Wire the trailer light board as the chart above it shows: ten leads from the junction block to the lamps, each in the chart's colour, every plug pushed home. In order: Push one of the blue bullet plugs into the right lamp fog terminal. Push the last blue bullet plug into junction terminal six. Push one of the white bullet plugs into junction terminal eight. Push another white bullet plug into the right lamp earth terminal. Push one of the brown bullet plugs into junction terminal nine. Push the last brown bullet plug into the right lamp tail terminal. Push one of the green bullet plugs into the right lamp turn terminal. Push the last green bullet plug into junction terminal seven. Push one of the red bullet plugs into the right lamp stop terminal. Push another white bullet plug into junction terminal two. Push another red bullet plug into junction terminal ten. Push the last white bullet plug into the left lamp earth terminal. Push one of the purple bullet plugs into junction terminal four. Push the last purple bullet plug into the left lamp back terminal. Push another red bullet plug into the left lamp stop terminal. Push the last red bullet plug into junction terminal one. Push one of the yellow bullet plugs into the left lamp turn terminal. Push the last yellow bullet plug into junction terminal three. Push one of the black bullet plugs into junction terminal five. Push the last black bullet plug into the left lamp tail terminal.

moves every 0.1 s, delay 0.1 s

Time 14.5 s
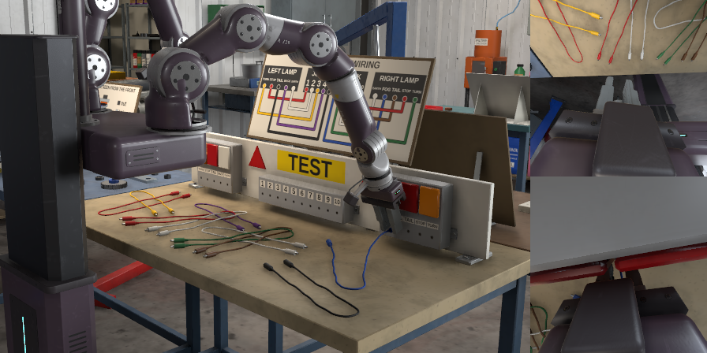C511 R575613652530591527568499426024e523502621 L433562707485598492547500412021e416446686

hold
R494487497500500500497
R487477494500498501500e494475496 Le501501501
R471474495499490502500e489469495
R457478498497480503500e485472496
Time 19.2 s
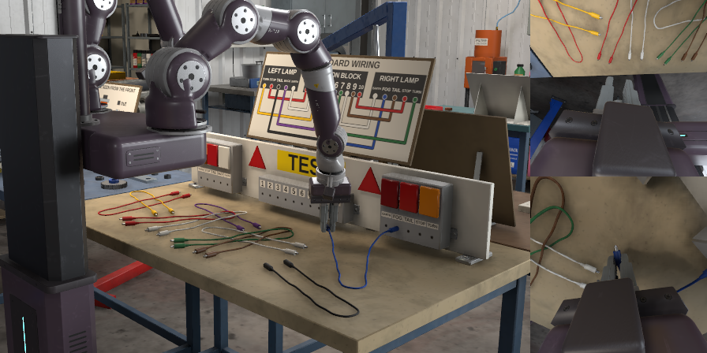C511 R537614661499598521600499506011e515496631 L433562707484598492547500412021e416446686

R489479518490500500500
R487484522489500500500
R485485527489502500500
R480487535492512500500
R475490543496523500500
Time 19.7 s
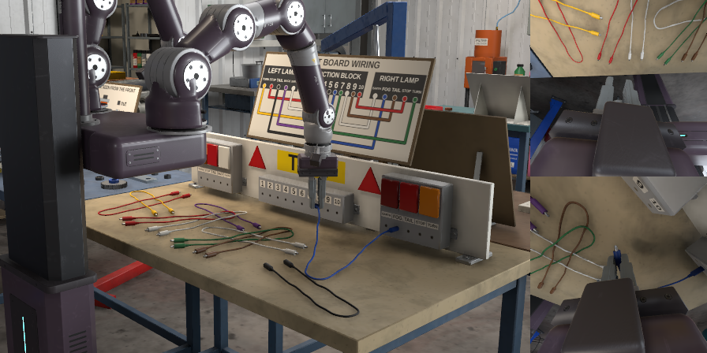C511 R529603675500600501600500500011e505486647 L433562707484598492547500412021e416446686

R473496547499532500500
R474503545502537500500
R478509541508537497500
R482513537513533493500
R488515530514526492500
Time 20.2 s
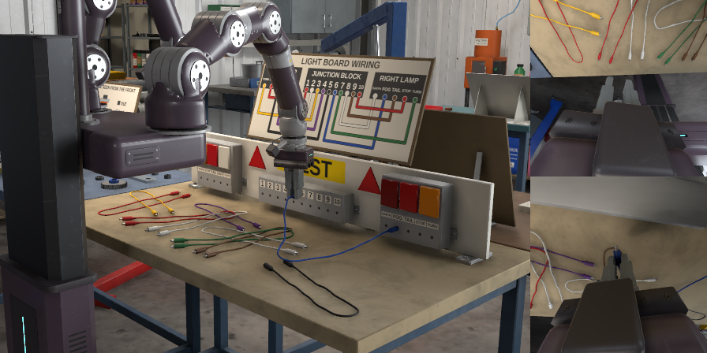C511 R518605696505600505585498447011e495491656 L433562708485598492547500412021e416446686

R495516524512519492500
R500517517508512495500
R503516512504507497500
R504510506
hold
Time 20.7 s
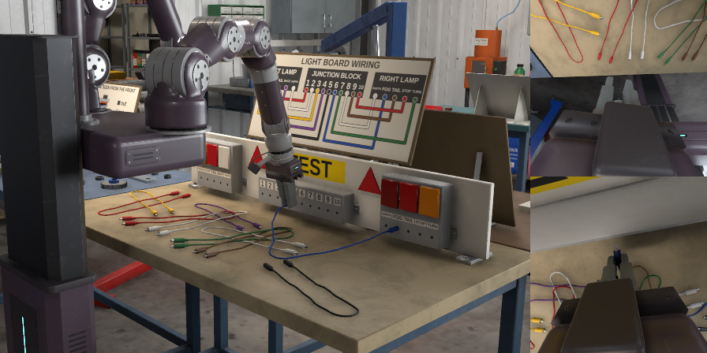C511 R516614707518597515568499427011e489499662 L433562708485598492547500412021e416446686

R500499498501501500500
hold
hold
hold
hold
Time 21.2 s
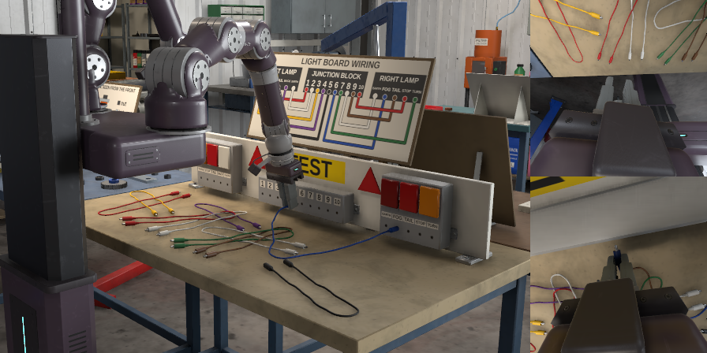C511 R516614707518597516567500426011e489500662 L433562707485598492547500412021e416446686

R501500499
R501500498
hold
hold
hold
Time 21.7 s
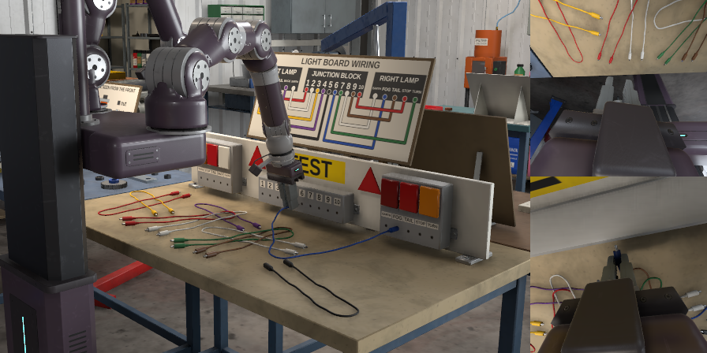C511 R517614707518597516567500426011e490501662 L433562707485598492547500412021e416446686

hold
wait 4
R503498501
R506498503500499500500
R506498504
R506498504
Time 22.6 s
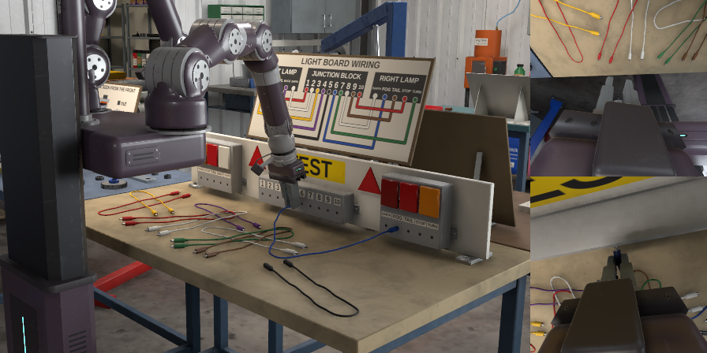C511 R518614708518597516568500427011e490501662 L433562707485598492547500412021e416446686

R507498505
R508497507
R510496508
R511495509
R511497509
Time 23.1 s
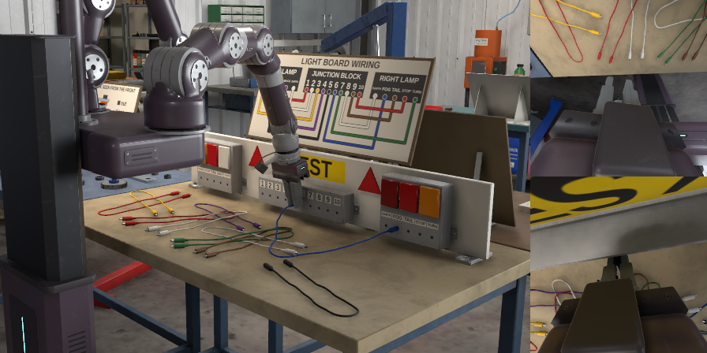C511 R520614710516598514568500427011e492504662 L432562707485598492547500412021e416446686

R509501507
R508502507
R508502506
R504500503
R501499499
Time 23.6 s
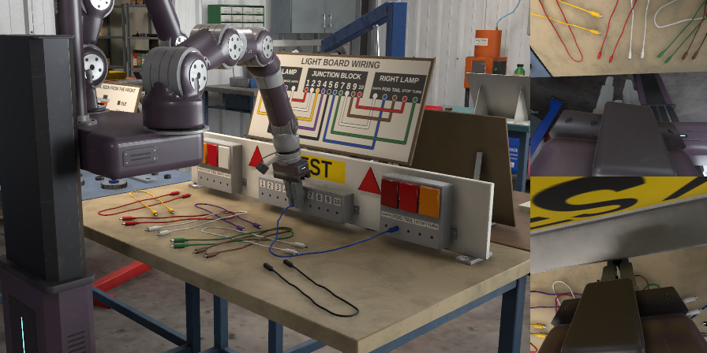C511 R521614710517597515568500427011e492505662 L432561707485599492547500412021e416446686

R500498499
R500498499
hold
hold
R500498499501500499510
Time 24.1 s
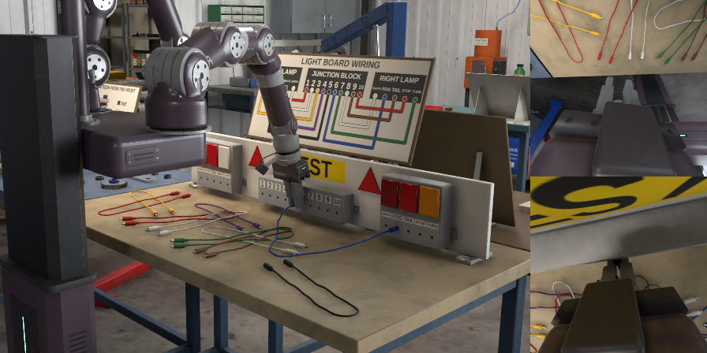C511 R521614710517597516568500427011e492503662 L433562708485598492547500412021e416446686

hold
R500499498500500500500
hold
R499497498
R496487493500501500500
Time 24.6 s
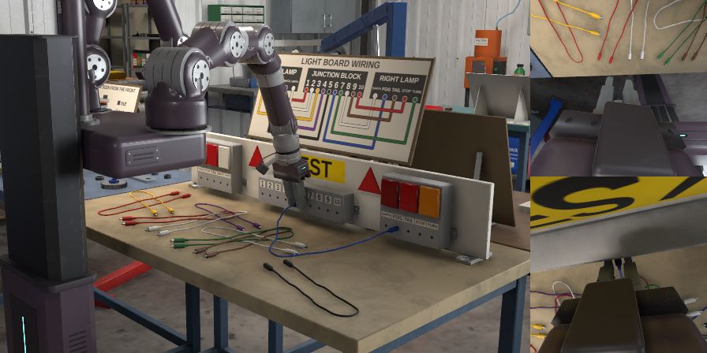C511 R521614710518597516568500427021e492503662 L433562707485598492547500412021e416446686

R493477486500503500500
R493476474500511500500
R494481463500519500500
R496490459500525500500
R498497459500528500500
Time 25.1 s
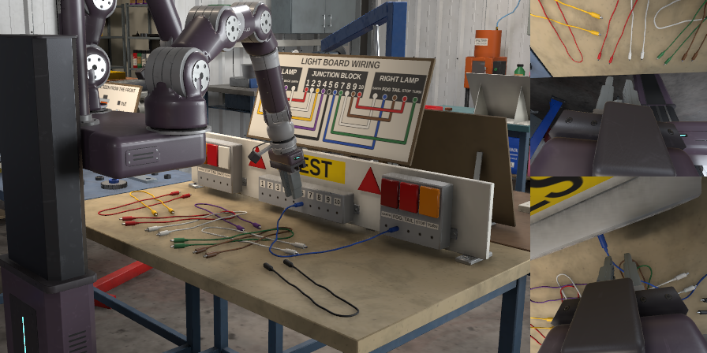C511 R518604698521597513553500415021e490491658 L433562707485598492547500412021e416446686

R499501457499532501500
R499502454499536501500
R499503451499539500500
R499503448499541500500e503497486
R500504445500542500500e508498486
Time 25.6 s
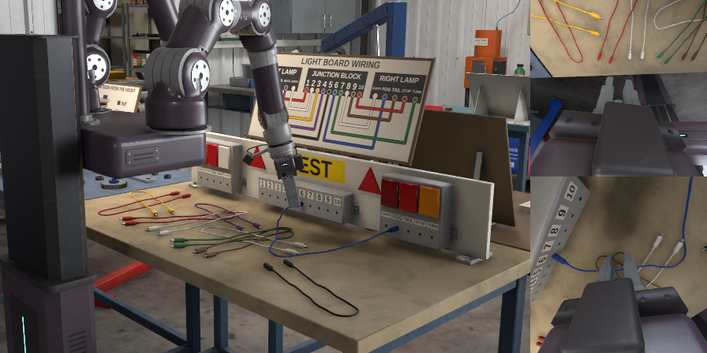C511 R518605675524597498492500400021e489487650 L433562707485598492547500412021e416446686

R501507445499539500500
R504511457499529500500
R505513472499519500500
R503509487
hold
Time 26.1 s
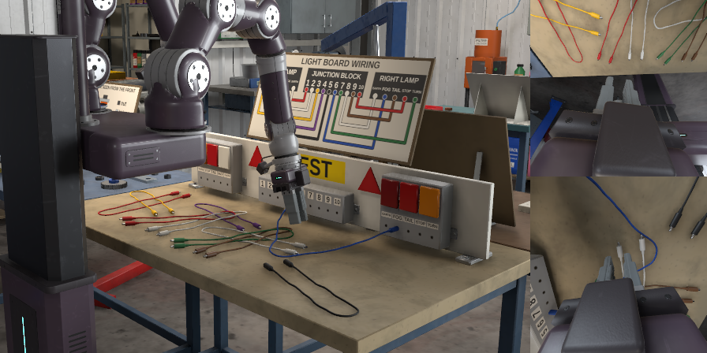C511 R520610654519597486443500418021e494488643 L433562707485598492547500412021e416446686

R500499499500500499500
hold
hold
R498510500
R497521502
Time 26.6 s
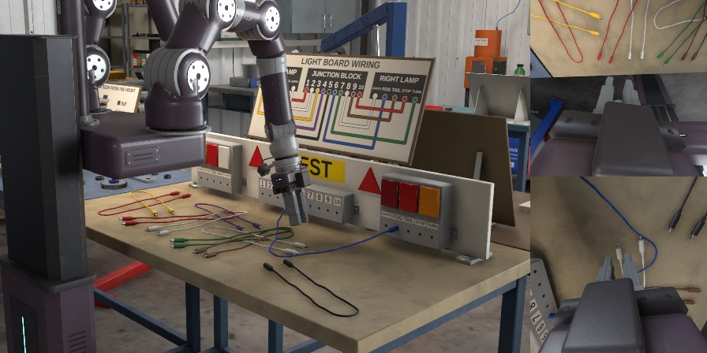C511 R520611654520597486442500418021e494489643 L433562707485598492547500412021e416446686

R497526502
R497526501
R498521500
R499514499
R499508499
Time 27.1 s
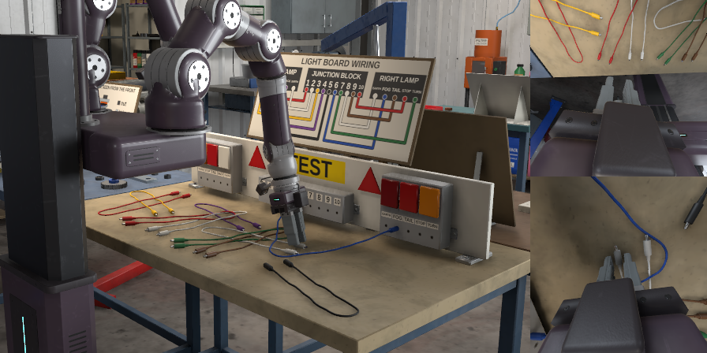C511 R519624655520597485442499418021e495501646 L433562707485598492547500412021e416446686

R499504499
R499502499
hold
R500502499500500500479
hold
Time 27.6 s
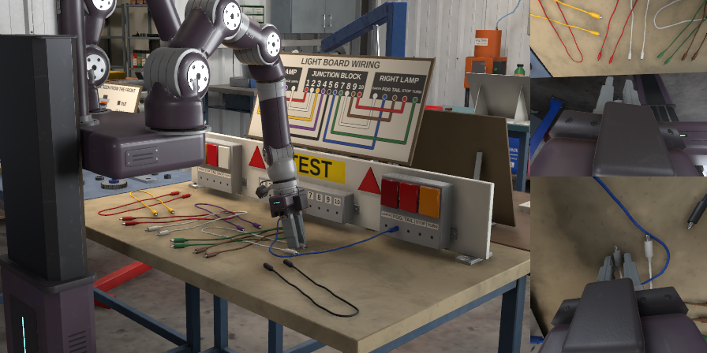C511 R519625655520597486442500418017e495503646 L433562707485598492547500412021e416446686

hold
hold
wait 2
R501487501
R501471504500498500500
R502456515500487500500
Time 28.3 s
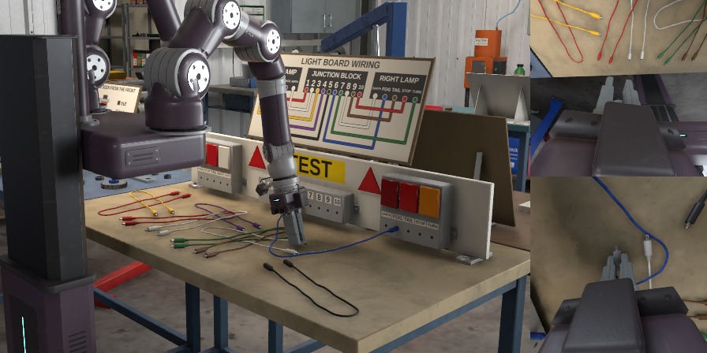C511 R519621656520597486443500418011e495501645 L433562708485598492547500412021e416446686

R502452525500475500500
R504462533500465500500
R505477538499459500500
R506489539499456500500
R506497539500455500500
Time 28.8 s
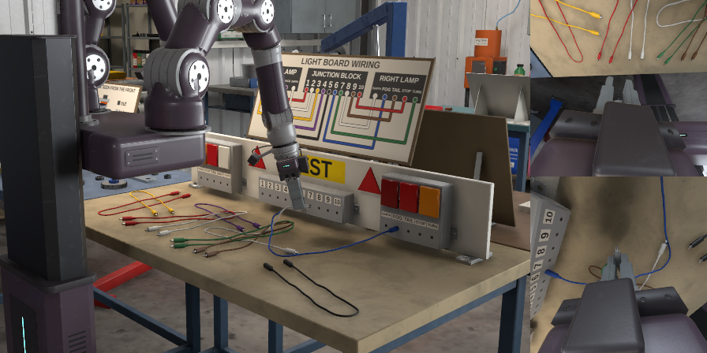C511 R521604673525597500503499400011e492485648 L433562707485598492547500412021e416446686

R505504537501457500500
R505508535501462500500
R507513530501469500500
R509516526501476500500
R510517520501485500500
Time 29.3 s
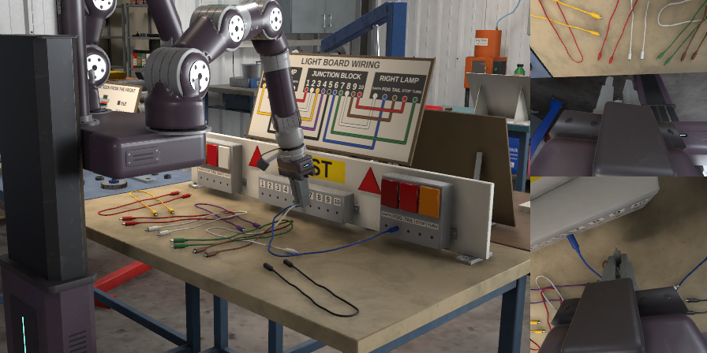C511 R524608689519597514559499419011e496489654 L433562707485598492547500412021e416446686

R509516513501492500500
R506509506
R502502501
hold
hold
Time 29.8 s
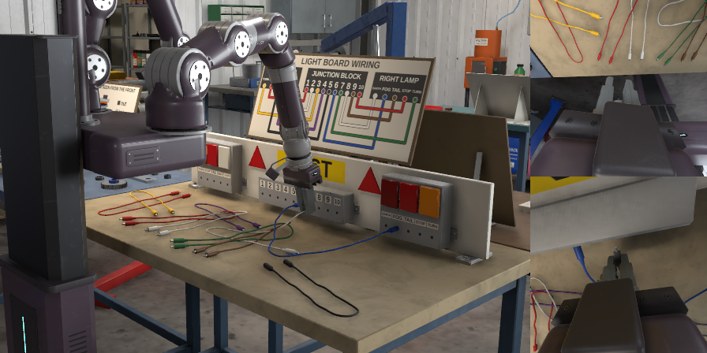C511 R528614695518597516568500426011e499497657 L433562707485598492547500412021e415446686

hold
hold
hold
hold
hold
